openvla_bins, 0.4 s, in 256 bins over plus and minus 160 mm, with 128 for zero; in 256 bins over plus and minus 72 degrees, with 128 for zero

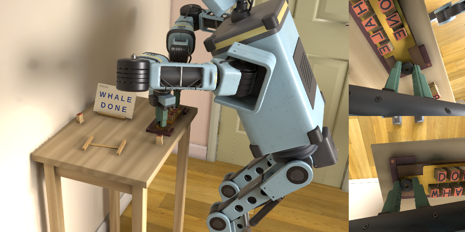R 9 -55 1883, -4 89 46, -17 45 -88, 22. L -50 21 1728, -5 88 47, 55 41 -72, 23. Base. Camera 863, 5 -88 -46

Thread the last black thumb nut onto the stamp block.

129 128 128 124 207 170 30 128 128 128 123 206 171 30 128 128 128
